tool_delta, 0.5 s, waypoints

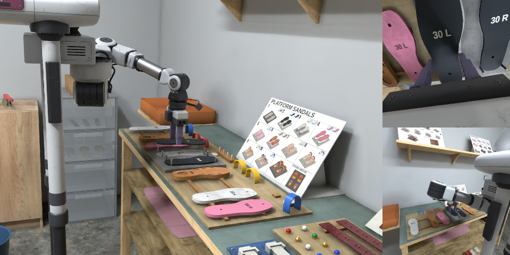R -37 431 1499, -1 100 1, 40 1 -92, 54. Base. Camera 508, 1 25 97, 100 -6 0

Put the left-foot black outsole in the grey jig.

R499511508498501500491 B499500500
